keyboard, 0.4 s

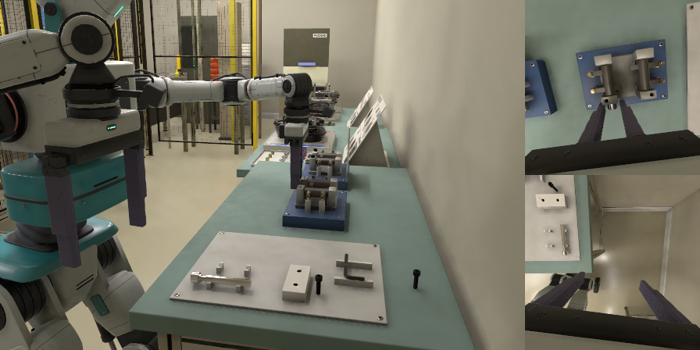R -213 254 575, 0 100 0, -35 0 -94, 128. L 93 360 1174, 1 100 1, -20 1 -98, 34. Base. Camera 1282, 0 28 96, 100 0 0

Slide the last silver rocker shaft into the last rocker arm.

L> a11 r37 w3
